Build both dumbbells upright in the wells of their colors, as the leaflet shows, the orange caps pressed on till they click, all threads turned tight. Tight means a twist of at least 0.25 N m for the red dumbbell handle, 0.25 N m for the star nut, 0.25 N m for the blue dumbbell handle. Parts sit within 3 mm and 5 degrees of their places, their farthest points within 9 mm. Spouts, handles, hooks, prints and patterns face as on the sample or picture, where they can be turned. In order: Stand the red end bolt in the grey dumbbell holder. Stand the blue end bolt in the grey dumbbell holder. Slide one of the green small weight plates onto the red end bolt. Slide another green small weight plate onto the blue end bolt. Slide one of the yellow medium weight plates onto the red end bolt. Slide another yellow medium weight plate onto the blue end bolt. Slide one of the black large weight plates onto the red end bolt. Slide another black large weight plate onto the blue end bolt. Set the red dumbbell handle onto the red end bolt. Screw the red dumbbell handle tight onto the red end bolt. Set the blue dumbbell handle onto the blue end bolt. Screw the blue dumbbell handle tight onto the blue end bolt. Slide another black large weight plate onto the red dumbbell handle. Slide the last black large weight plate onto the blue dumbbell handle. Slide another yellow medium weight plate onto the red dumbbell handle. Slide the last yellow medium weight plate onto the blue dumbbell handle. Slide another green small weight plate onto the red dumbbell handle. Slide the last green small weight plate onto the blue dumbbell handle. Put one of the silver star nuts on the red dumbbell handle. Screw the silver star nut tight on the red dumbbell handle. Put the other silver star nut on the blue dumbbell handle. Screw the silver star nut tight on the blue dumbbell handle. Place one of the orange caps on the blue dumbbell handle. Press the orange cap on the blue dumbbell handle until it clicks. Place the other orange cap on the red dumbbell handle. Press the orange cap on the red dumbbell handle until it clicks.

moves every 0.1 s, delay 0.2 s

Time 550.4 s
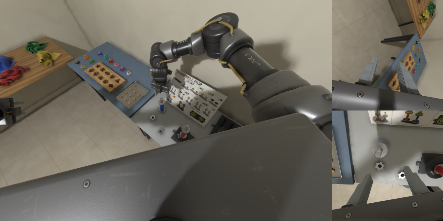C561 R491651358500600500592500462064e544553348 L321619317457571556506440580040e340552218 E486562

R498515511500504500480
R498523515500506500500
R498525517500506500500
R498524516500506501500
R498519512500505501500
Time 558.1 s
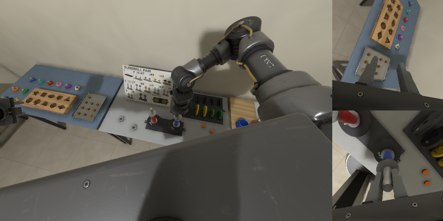C561 R518656326500600500562500579018e564555349 L321619317457571556505440580040e341552218 E486562

R501497500500444500500
R500497500500445500500e496492500
R500497500500444500500
R500497499500443500500
R500497499500444500500e496492500
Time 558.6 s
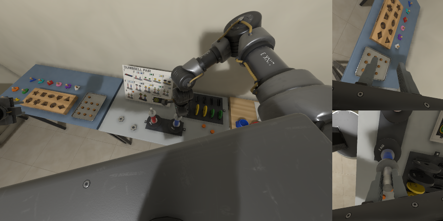C561 R517656326500600500460500592018e562551350 L321619317457571556506440580040e340552218 E486562

R500497499500448500500
R500497500500466500500
R500497500500486500500
R500497500500497500500
hold
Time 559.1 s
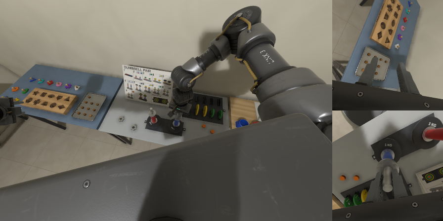C561 R517656326500600500407500537018e560550350 L321619317457571556505440580040e340552218 E486562

hold
R499500499
R498504499
R498508499
R499509499
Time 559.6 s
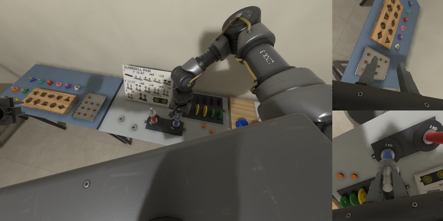C561 R517656326500600500407500536018e560550350 L321619317457571556506440580040e340552218 E486562

R500505499
hold
hold
hold
R500500499500521500500
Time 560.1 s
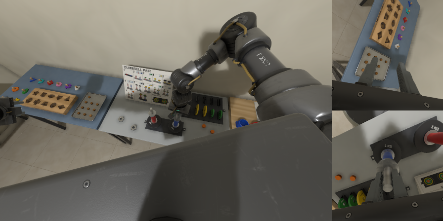C561 R517660326500600500407500536018e560553350 L321619317457571556506440580040e340552218 E486562

R500500499500543500500e501504499
R500500499500555500500
R500500499500556500500
R500500499500556500500
R500500499500557500500
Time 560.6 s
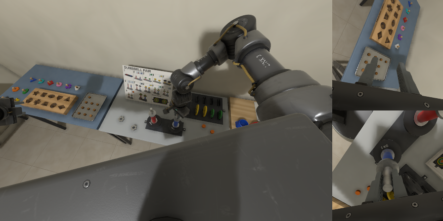C561 R517660326500600500448500585018e561556350 L321619317457571556505440580040e340552218 E486562

R500500499500557500500e502507499
R500500499500556500500
R500500499500555500500
R500500499500556500500e503507499
R500500499500556500500
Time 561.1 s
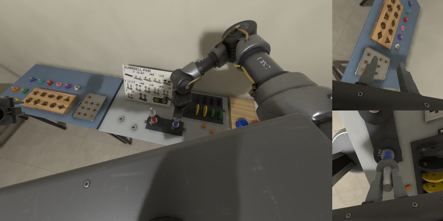C561 R517660326500600501541500591018e563559349 L321619317457571556506440580040e340552218 E486562

R500500499499556500500e504506499
R500500499499556500500
R500500498500556500500e501506499
R500500498500556500500
R500500499499556501500
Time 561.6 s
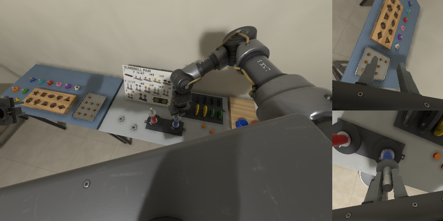C561 R517660326500600501598500518018e565562349 L321619317457571556506440580040e340552218 E486562

R500500499499556501500e505507498
R500500498500556501500
R499500498500555500500e501506499
R499500499500556501500
R499500499500556501500e504505499
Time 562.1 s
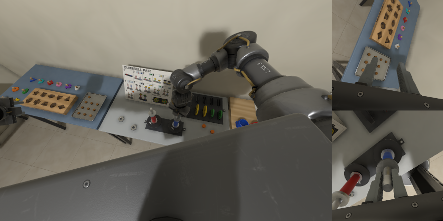C561 R517660326500600501577500436018e566565348 L321619317457571556506440580040e340552218 E486562

R499500499500555501500e500499500
R499500499500556501500e498495501
R499500499500556501500e498498500
R499500499500556501500
R499500499500552501500e503504499
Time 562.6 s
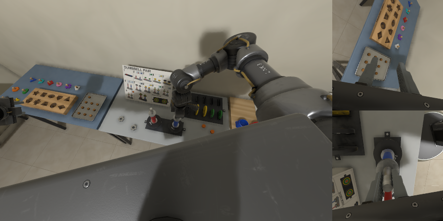C561 R517660326500600500490500400018e566566348 L321619317457571556506440580040e340552218 E486562

R500500500500534501500
R500500500500514501500
hold
R499500499
hold
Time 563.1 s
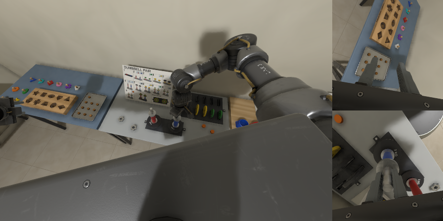C561 R517660326500600500436500423018e567567348 L321619317457571556506440580040e340552218 E486562

R499503499500500501540
R499503500500500501540
R499503499500500501540
R500502500500500500540
hold
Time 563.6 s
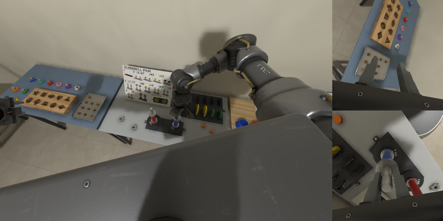C561 R517661326500600500436500423031e567567348 L321619318457571556506440580040e340552218 E486562

hold
hold
hold
R500509500
R500524501
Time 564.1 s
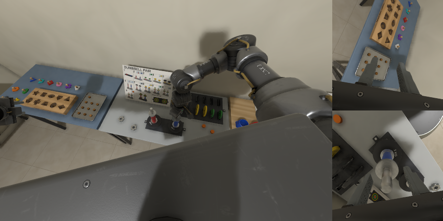C561 R517661326500600500436500423063e567567348 L321619318457571556506440580040e340552218 E486562

R500528501500488500500
R500517501500466501500e499505499
R500504500501449501500
R501500500501443500500
R500499500500442500500
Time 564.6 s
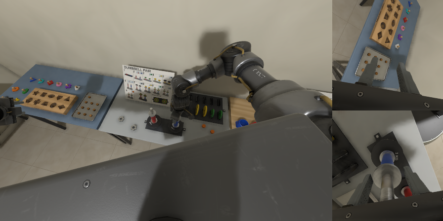C561 R517669326500600500470500405063e566571347 L321619317457571556506440580040e340552218 E486562

R500500500500443500500e494489503
R500500500500442500500
R500500500500442500500
R500499500500441500500
R501499500500441500500
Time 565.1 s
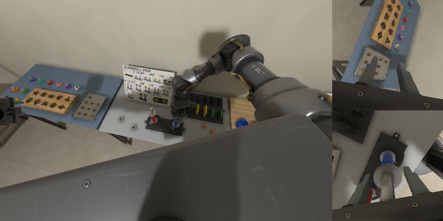C561 R517669326500600500556500417063e564568348 L321619317457571556505440580040e340552218 E486562

R501500500500442500500e492489502
R500500500500443500500
R500500500500442500500e496495501
R500500500500441500500e501501500
R501500500500442500500
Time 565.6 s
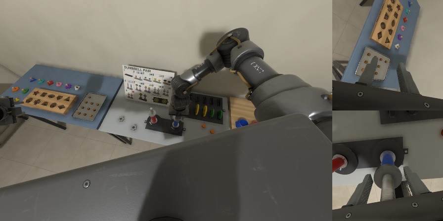C561 R517669326500600500599500514063e561563349 L321619318457571556505440580040e341552218 E486562

R501500500500443500500
R500500499500442500500e502502500
R500500500500442500500
R500500500500441500500
R500500500500442500500e502502500
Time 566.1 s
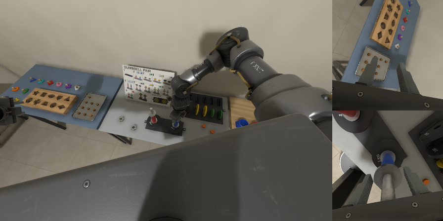C561 R517669326500600500551500586063e560563349 L321619318457571556505440580040e340552218 E486562

R500500500500442500500
R501500500500442500500
R500499500500441500500e500499500
R500500500500442500500
R500500500500442500500
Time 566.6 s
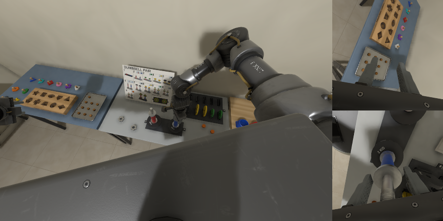C561 R517669326500600500445500584063e560563349 L321619318457571556505440580040e340552218 E486562

R500500500500442500500
R500500500500454500500
R500500500500474500500
hold
hold
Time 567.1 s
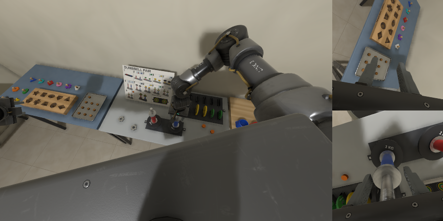C561 R517670326500600500402500519063e559562349 L321619317457571556505440580040e340552218 E486562

R500500500500501500460
R500500500500501500460
R500500500500500500460
R500499500500500500460
R500499500500500500490
R500499500500500500490
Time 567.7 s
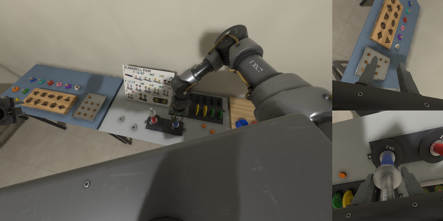C561 R517670326500600500401500517051e559561349 L321619318457571556505440580040e340552218 E486562

R500500500500512500490
R500500500500533500500
R500500500500551500500
R500500500500557500500
R500500500500558500500
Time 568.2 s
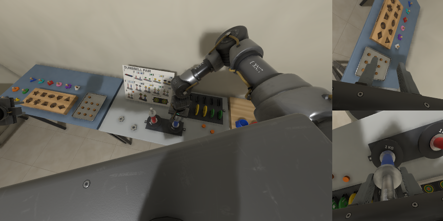C561 R517670326500600500410500544051e561563349 L321619318457571556505440580040e340552218 E486562

R500500500500558500500
R500500500500558501500
R500500500500559501500e505507498
R500500500500558501500
R499500500500558500500
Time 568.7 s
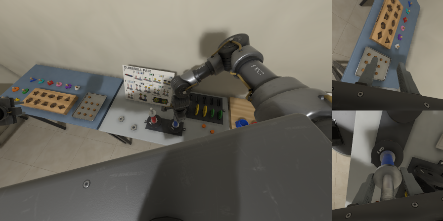C561 R517670326500600500479500598051e564568348 L321619317457571556505440580040e340552218 E486562

R500500500500558501500
R500500499500558501500
R500500499500558501500
R499500499500558500500e504507498
R499500500500559500500
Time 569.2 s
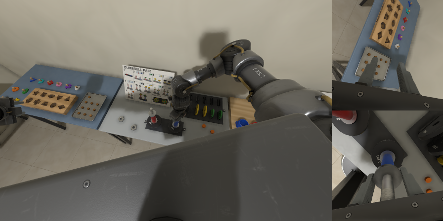C561 R517670326500600500572500570051e566572347 L321619317457571556506440580040e340552218 E486562

R499500499500558501500
R500500499500558501500
R499500499500558500500e503505499
R499500500500558500500e498496502
R499500500500559500500
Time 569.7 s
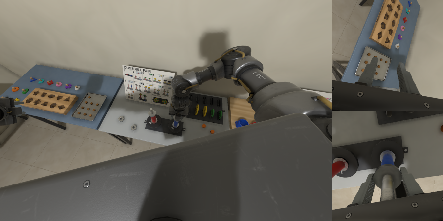C561 R517670326500600500595500468051e569577345 L321619317457571556506440580040e340552218 E486562

R499500499501558500500e501501500
R499500499501558500500e500501500
R500500500500558501500e498495501
R500500500500558501500
R499500500500558500500
